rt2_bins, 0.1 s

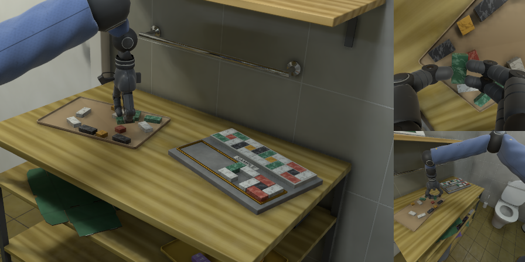R 883 -121 65, 0 1 -100, 50 87 1, 20, tips 0 -22 159, 15 20 161, -15 20 160. Base. Camera -149 -1284 793, 69 57 -44, 66 -75 5

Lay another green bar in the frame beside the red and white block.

0 129 108 128 128 128 131 247 128 128 128 128 128 128 128 128 128 128 128 128
